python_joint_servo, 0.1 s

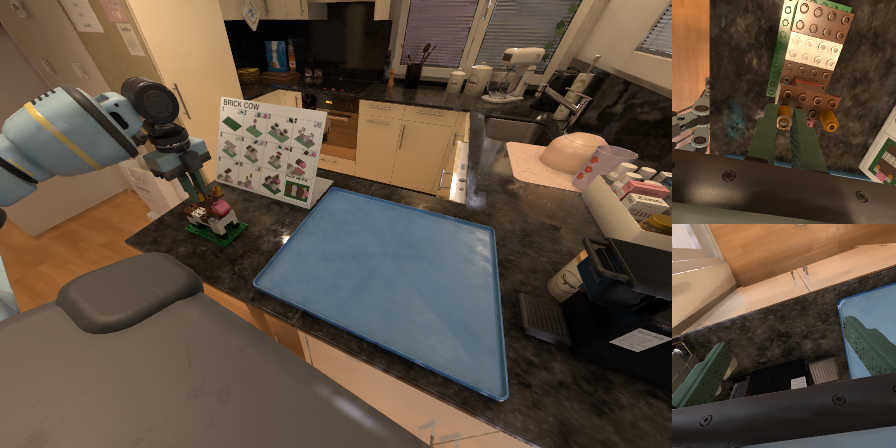R joints 4 118 45 135 128 -89 59, 289 -286 1168, 0 0 -100, 0 100 0, 110. L joints 96 90 -65 100 92 -102 -75, 376 561 1064, 0 0 -100, 100 8 0, 14. Torso joints 463. Base. Head 30 43. Camera 149 41 1387, 64 36 -68, 49 -87 0
right.servo_j([0.072, 2.057, 0.780, 2.351, 2.229, -1.548, 1.027])
right.gripper.move(0.110)
left.servo_j([1.682, 1.564, -1.137, 1.742, 1.602, -1.775, -1.315])
left.gripper.move(0.014)
torso.move(0.463)
base.move(0.000, 0.000, 0.000)
head.move(0.518, 0.750)

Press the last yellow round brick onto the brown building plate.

left.servo_j([1.672, 1.563, -1.144, 1.742, 1.598, -1.758, -1.315])
left.gripper.move(0.007)
